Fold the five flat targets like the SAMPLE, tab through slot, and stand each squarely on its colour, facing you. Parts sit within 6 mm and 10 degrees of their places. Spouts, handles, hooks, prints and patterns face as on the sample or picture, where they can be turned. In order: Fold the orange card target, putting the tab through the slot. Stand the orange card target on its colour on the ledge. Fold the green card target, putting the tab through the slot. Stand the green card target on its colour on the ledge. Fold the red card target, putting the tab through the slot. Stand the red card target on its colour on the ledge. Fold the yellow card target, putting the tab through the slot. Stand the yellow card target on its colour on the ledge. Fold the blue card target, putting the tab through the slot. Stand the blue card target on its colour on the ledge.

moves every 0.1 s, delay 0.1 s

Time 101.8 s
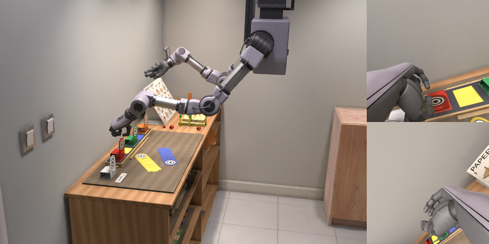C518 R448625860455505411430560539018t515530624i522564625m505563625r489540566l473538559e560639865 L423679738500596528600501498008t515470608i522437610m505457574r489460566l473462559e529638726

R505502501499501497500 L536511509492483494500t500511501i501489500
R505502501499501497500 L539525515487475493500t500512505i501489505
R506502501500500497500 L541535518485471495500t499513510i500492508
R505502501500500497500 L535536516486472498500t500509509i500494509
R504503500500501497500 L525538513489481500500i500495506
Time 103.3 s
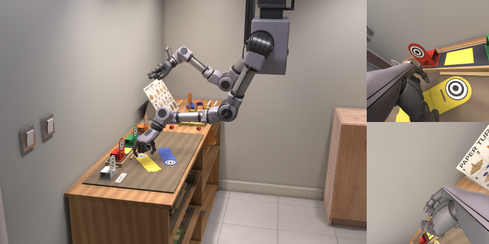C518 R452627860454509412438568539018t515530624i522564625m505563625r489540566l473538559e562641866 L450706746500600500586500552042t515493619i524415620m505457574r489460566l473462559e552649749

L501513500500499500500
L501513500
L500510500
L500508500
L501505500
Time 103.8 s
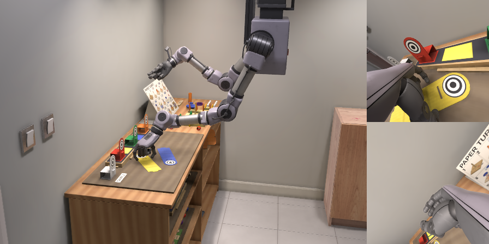C518 R452627860454509412438568539018t515530624i522564625m505563625r489540566l473538559e562641866 L451712746500600500585500552042t515493619i524415620m505457574r489460566l473462559e552649749

hold
L501502500
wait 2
L501504500t501496495i500503495
L501506500t501495493i500505493
L501507500t501494493i500505493
Lt500495495i500503496
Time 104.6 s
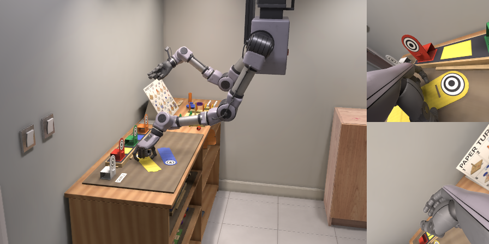C518 R453627860454509412438568539018t515530624i522564625m505563625r489540566l473538559e562641866 L451714746500600500585500552037t516489614i524419615m505457574r489460566l473462559e551649749

L500502499t500494501i500505501m500500499r500500499l500500499
Lt500490501i499511500m500500497r500500497l500500497
Lt501486500i499515499
Lt501485499m500500497r500500497
Lt501484497i499514496m500500497r500500497l500500498
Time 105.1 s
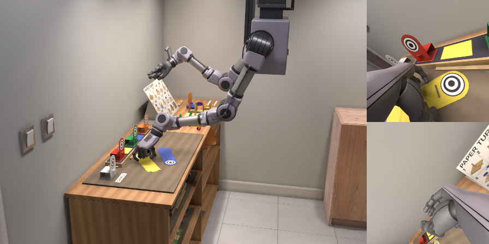C518 R452627860454509412438568539018t515530624i522564625m505563625r489540566l473538559e562641866 L450714746500600500585500552036t515489614i524419615m505456572r489460563l473462557e551649748

L501499500m500500497l500500498
L500494500m500500497r500500497l500500498
L498486501499501500500t503485497m500500497r500499497l500500498
L497477501
L497467503499504499500m500500497r500499497l500499498
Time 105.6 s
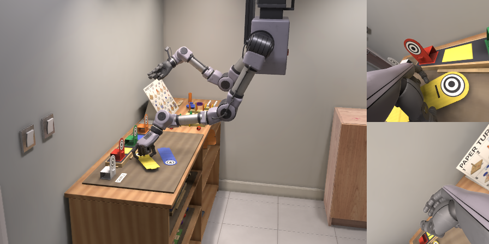C518 R452627860454509412438568539018t515530624i522564625m505563625r489540566l473538559e562641866 L450709746500600499586501552036t514489614i524419615m505456567r488459559l473462554e551649749

L497459506499508498500
L497451511498515496500m500500497r500499498l500499498
L497444516497523496500
L496444521495532497500
R500501500 L495447525494539498500m500499499r500499500l500499499
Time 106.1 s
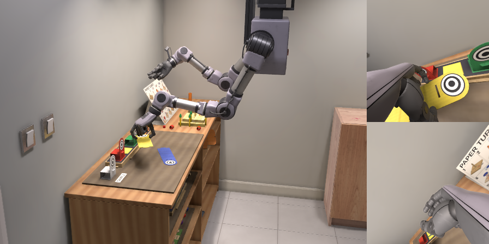C518 R452627860454509412438568539018t515530624i522564625m505563625r489540566l473538559e562641866 L449684751504600495597498525036t515489614i524419615m505456563r488458556l473461552e551648752

R495504497499500498500 L495455527493542500500
R489507492498500495500 L495460529493544502500
R483510486498500493500 L496470532495545503500
R479513480498499491500 L498479534497544504500
R476515470498498489500 L501485536499544506500
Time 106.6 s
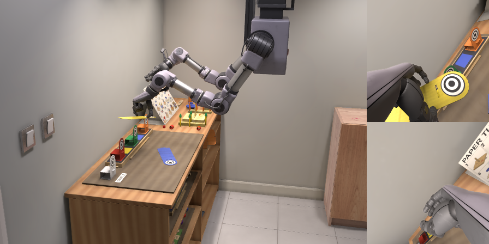C518 R447631856455511411444574537018t515530624i522564625m505563625r489540566l473538559e557639862 L446662767491598484585499447036t515489614i524419615m505455563r488457556l472460551e544643758

R476514463499497488500 L503491539502544507500
R479512459500497488500 L506493541505544508500
R482510458500496489500 L509495541507542509500
R487509460501496492500 L511497538509537509500
R490506464501497494500 L511497534510533508500
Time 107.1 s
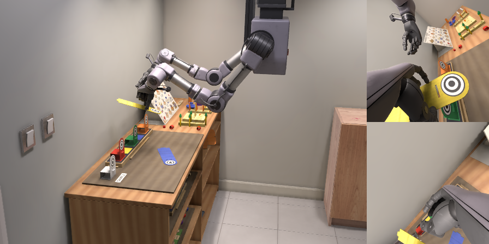C518 R436638835465517408458585532018t515530624i522564625m505563625r489540566l473538559e542629847 L448657790469595506519512403036t515489614i524419615m505455563r488457556l472460551e540641758

R493505473501498496500 L511498526509525505500
R495503482501499498500 L509499518507517504500
R497502489 L505500511505510502500
R498501493500500499500 L503501506503505501500
L501500502
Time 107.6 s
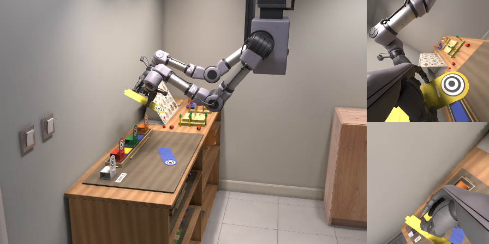C518 R433640823468520407462586532018t515530624i522564625m505563625r489540566l473538559e538624838 L453655802467590529482524405036t515489614i524419615m505455563r488457556l472460551e537640756

L501500501501501499500
L500500500
L499500499500500500500
R500500499t500501500m500499500
R496502490499499500500t500504500i500496500m500496500
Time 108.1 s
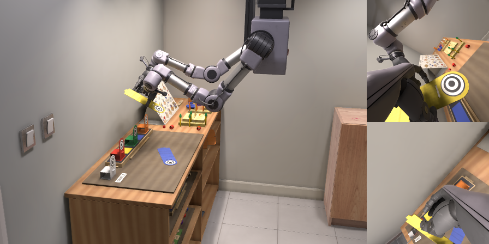C518 R433640823468521407462587532018t515530624i522564625m505563625r489540566l473538559e537623838 L453655802467589531480525405036t515489614i524419615m505455563r488457556l472460551e537640756

R492504482498499500500
R493503482t500504500m500496500 L500500500
R496503486t500504500i500496500m500496500
R498502493t500504500i500496500m500496500
R499500498t500504500m500496500
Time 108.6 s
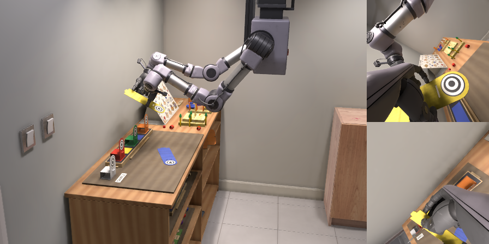C518 R430642815469519407462587530007t515536624i521559625m505557625r489540566l473538559e536621835 L453655802467589531481525405036t515489614i524419615m505455563r488457556l472460551e537640756

Rt500504500i500496500m500495500
Rt500504500i500496500m500495500
Rt500504500i500496500 Lt502488498i499511497
Rt500501499i500499500m500499499 L500499500t501496500i500504500
Rt502513495i500495498m500494497r500500498l500500499 L501497499t500500501i500500501
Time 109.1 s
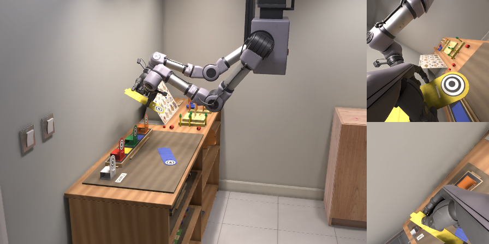C518 R430642815469519407462587531000t515539625i521554625m505553626r489540566l473538559e536621834 L453655802467589531481525405036t515489614i524419615m505455563r488457556l472460551e537640756

Rt503525488i499489495m500488493r500500497l500500497 L502494498t499501501i500499501
Rt504532484i499485493m500484491 L503492497t499502502i500498502
Ri499485493m500485491r500500497 L504488496t500503503i500497503m500500501r500500501l500500501
Rr500500497l500500498 L505486495t500503505i500496506m500501505r500502505l500501504
Rl500500498 L504491497i500497505m500502507r500501505l501503505
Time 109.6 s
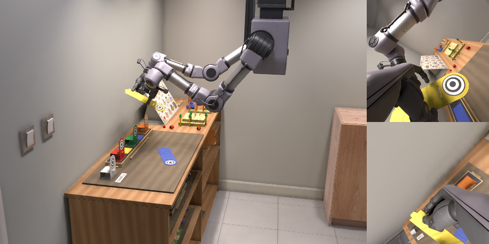C518 R430642815469519407462587531000t515542624i521553625m505552625r489540562l473538556e536621834 L455651801467589530481525405040t515491617i524416618m505455563r488457557l472460551e537640756

Rr500500497l500500498 Li500498503m500502508r500501505l501502506
Rl500501498 Lt500501502m500500506r500501505l500501505
Rr500501497l500501498 L499499500m500499504r500501504
R500500500499500500500 L501499499t501499498i500502498m500499503r500501504l500500502
R502502503495501499500i499484492r500501498l500501498 L507500495504499501500t501494491i500505493
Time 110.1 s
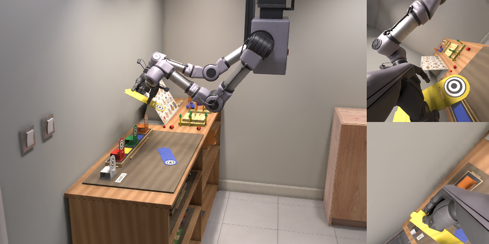C518 R430642815469519407462587530000t515542624i521553625m505552625r488541558l473539553e536621834 L455649800467589531481525405043t515493621i524414622m505457573r489459565l473462559e537640756

R505504507491503498500 L515499490509497503500t501491488i500508489
R508506510486505498500 L522498485513496504500t500490490i499509490
R509507513482505498500r500501499l500501499 L525495482515496505500t500490495i499510494
R510508513481505497500 L525491483517496506500t500490498i499510498
R509507513482506497500 L522489487517496506500t500490500i499510500
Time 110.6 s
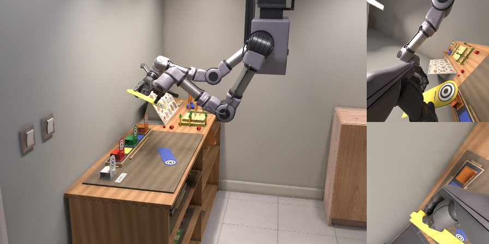C518 R433644820463498407467594511000t515542624i521553625m505552625r488542556l472540551e540626840 L465647794459579546484543411023t516480609i523427610m505457574r489460566l473463559e549649745

R510507512482506497500 L519488491517497505500t500496500i500501500
R510507513481505497500 L517488495518497505500t500499500i500502499m500500499r500500499l500500499
R509507512481505498500 L515489499518497505500t500506500i500502500m500499500r500500499l500500501
R509507512482506498500 L512490503518497505500t500502500i500505500m500500501r500501500l500500501
R510507512482506497500 L510492505518497505500t500498500i500505500m500500501r500500501l500500501
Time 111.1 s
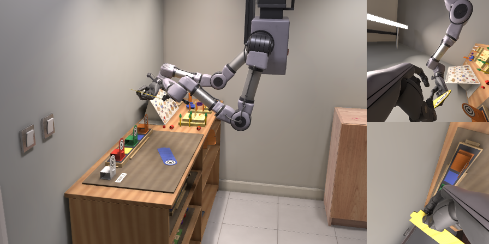C518 R438646827452469418472594481000t515542624i521553625m505552625r488542556l472540551e548635848 L474639792448556565484567428016t516476608i523434610m505456574r489460566l473463559e565655728

R510506511482505497500 L509494508517497505500i500503500
R508505510484504498500 L507496508515497504500t500495500
R507505509486504498500 L505497508514498503500t500496500
R505504506489504499500 L504499506510499503500t500500499i500502499m500500499r500500499l500500499
R504503504492503499500 L503499504507499502500t500496498i499506498m500500497r500500498l500500498
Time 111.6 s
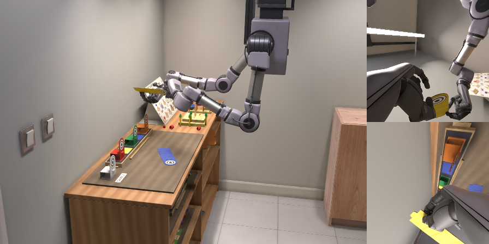C518 R442648833443449435473586456000t515542624i521553625m505552625r488542556l472540551e556640853 L478636796441532575481584449009t516471609i522437610m505456575r489460567l473463560e575656726

R502502503 L502500503505499501500t500499500i500499500m500500499r500500499l500500499
R501501502498500500500 Lt500498500i500501500
Lt500500501i501496501m500500502r500500501l500500501
Lm500500501
hold
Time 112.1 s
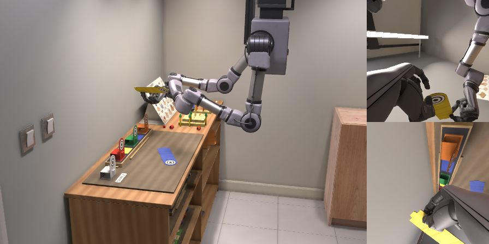C518 R443649834442445440473583451000t515542624i521553625m505552625r488542556l472540551e558641854 L479635797440527576480586454007t516469608i522439609m505456574r489460566l473463559e577656727

hold
L495501506501500500500t500498500i500502500
L490503511502501500500t500495500i500505500
L490503512
L493503509i500505500
Lt500498500i500505500
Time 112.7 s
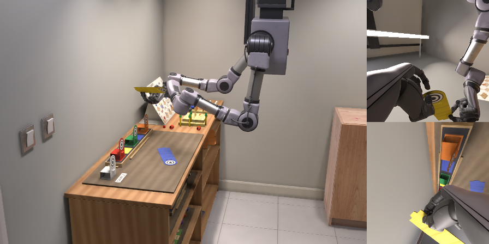C518 R443649834442446440473583451000t515542624i521553625m505552625r488542556l472540551e558641854 L475636801441525577480587456002t516466608i522441609m505456574r489460566l473463559e574656731

L499500501t500498500i500505500
L499500500t500497500i500505500
Lt500497500i500505500
Lt500497498i500503498m500500499r500500499l500500499
Lt501491495i499508494m500500497r500500497l500500498
